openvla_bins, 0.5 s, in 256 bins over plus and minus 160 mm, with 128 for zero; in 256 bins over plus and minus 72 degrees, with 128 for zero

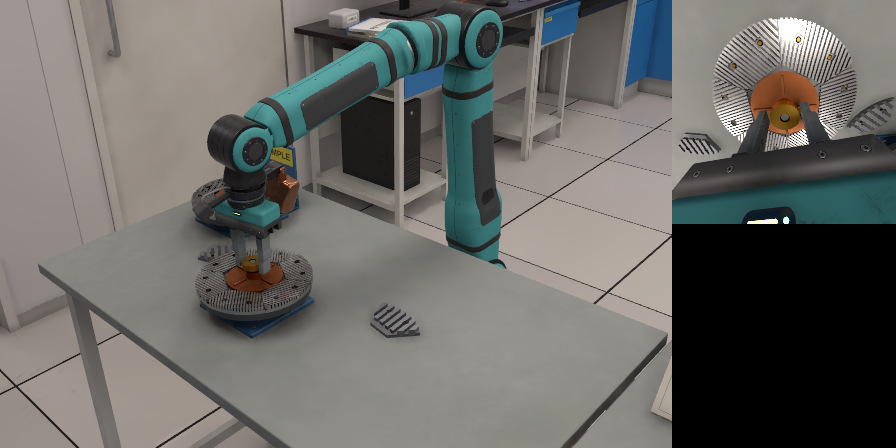R -147 67 1310, 4 88 47, -81 -25 53, 44. Camera 753, -4 -88 -46

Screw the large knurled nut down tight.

128 127 129 125 63 94 102
